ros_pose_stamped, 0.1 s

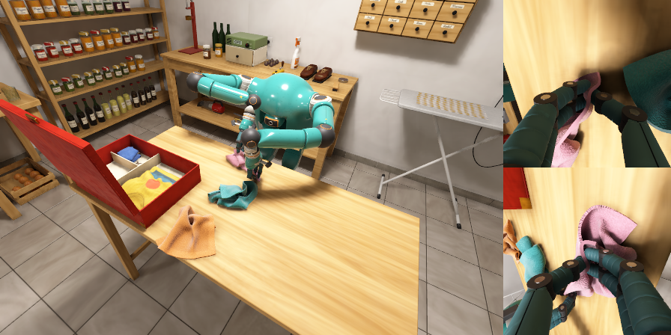R 472 -15 63, 57 5 -82, -81 -7 -58, 0, tips 0 -7 146, 12 5 147, -12 4 147. L 550 123 25, -27 1 -96, 96 -5 -27, 0, tips 0 7 146, 12 -3 148, -12 -4 147. Base. Camera 1261 485 714, -68 -37 -63, -51 86 5
right_pose: {position: {x: 0.4722, y: -0.0152, z: 0.0629}, orientation: {x: -0.702, y: 0.645, z: -0.205, w: 0.222}}
right_gripper: {position: 0.0000}
right_thumb: {thumb_x: 0.0000, thumb_y: -0.0070, thumb_z: 0.1457}
right_index: {index_x: 0.0115, index_y: 0.0045, index_z: 0.1465}
right_middle: {middle_x: -0.0115, middle_y: 0.0044, middle_z: 0.1471}
left_pose: {position: {x: 0.5499, y: 0.1226, z: 0.0247}, orientation: {x: -0.717, y: -0.684, z: 0.094, w: 0.095}}
left_gripper: {position: 0.0000}
left_thumb: {thumb_x: 0.0000, thumb_y: 0.0074, thumb_z: 0.1459}
left_index: {index_x: 0.0115, index_y: -0.0034, index_z: 0.1479}
left_middle: {middle_x: -0.0115, middle_y: -0.0040, middle_z: 0.1468}
base: {forward: 0.0000, left: 0.0000, turn_left: 0.000}

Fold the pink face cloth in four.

right_pose: {position: {x: 0.4730, y: -0.0172, z: 0.0678}, orientation: {x: -0.701, y: 0.651, z: -0.198, w: 0.214}}
right_gripper: {position: 0.0003}
right_thumb: {thumb_x: 0.0000, thumb_y: 0.0208, thumb_z: 0.1285}
right_index: {index_x: 0.0115, index_y: -0.0154, index_z: 0.1357}
right_middle: {middle_x: -0.0115, middle_y: -0.0188, middle_z: 0.1345}
left_pose: {position: {x: 0.5496, y: 0.1222, z: 0.0307}, orientation: {x: -0.719, y: -0.683, z: 0.092, w: 0.093}}
left_thumb: {thumb_x: 0.0000, thumb_y: -0.0206, thumb_z: 0.1285}
left_index: {index_x: 0.0115, index_y: 0.0210, index_z: 0.1342}
left_middle: {middle_x: -0.0115, middle_y: 0.0170, middle_z: 0.1351}
